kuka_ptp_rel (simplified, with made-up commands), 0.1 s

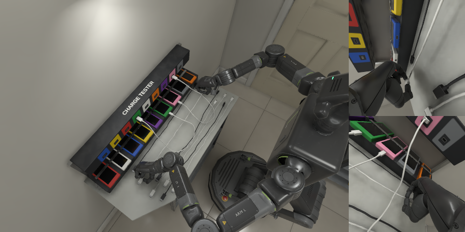R joints 75 38 -81 105 43 -76 67, 530 -122 34, 0 0 -100, 100 4 0, 0, tips 18 39 105, 20 53 108, 7 45 62, -10 42 56, -22 41 51. L joints 74 66 -87 102 22 -76 37, 520 480 37, -1 71 -71, -100 -2 0, 4, tips 18 -33 106, 19 -60 108, 7 -45 63, -10 -43 56, -22 -41 51. Torso joints 276. Base. Camera 268 551 1049, 27 -39 -88, -83 -56 -1

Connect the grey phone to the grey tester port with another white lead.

R: PTP_REL {A1 -0.45, A2 0.82, A3 0.11, A4 3.29, A5 -0.59, A6 -1.75, A7 1.70}
L: PTP_REL {A1 -0.81, A2 2.72, A3 0.13, A4 4.38, A5 -0.52, A6 -1.34, A7 1.13}
L: GRIP(0.0)
